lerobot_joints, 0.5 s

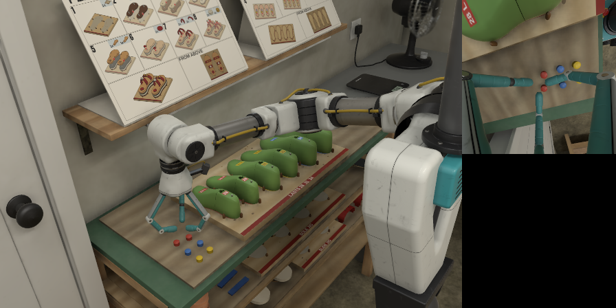R joints 74 12 -81 97 71 -97 -51, 547 85 24, 0 0 -100, -69 73 0, 26, tips 0 -19 167, 17 10 168, -17 10 168. Torso joints 319. Base. Camera -148 606 785, 59 -61 -53, -74 -67 -5
{"j1.pos": 73.6, "j2.pos": 12.2, "j3.pos": -80.7, "j4.pos": 97.4, "j5.pos": 70.9, "j6.pos": -97.1, "j7.pos": -51.1, "grip.pos": 15, "thumb_x.pos": 0.0, "thumb_y.pos": -19.4, "thumb_z.pos": 167.2, "index_x.pos": 17.0, "index_y.pos": 10.0, "index_z.pos": 167.8, "middle_x.pos": -16.5, "middle_y.pos": 9.9, "middle_z.pos": 167.8, "t1.pos": 318.9, "forward.pos": 0.0, "left.pos": 0.0, "turn_left.pos": 0.0}

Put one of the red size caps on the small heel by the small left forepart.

{"j1.pos": 73.0, "j2.pos": 12.1, "j3.pos": -81.2, "j4.pos": 96.5, "j5.pos": 70.1, "j6.pos": -96.2, "j7.pos": -51.7, "grip.pos": 15, "thumb_x.pos": 0.0, "thumb_y.pos": -19.5, "thumb_z.pos": 167.1, "index_x.pos": 17.2, "index_y.pos": 10.2, "index_z.pos": 167.9, "middle_x.pos": -17.1, "middle_y.pos": 9.2, "middle_z.pos": 168.0, "t1.pos": 318.9, "forward.pos": 0.0, "left.pos": 0.1, "turn_left.pos": 0.0}
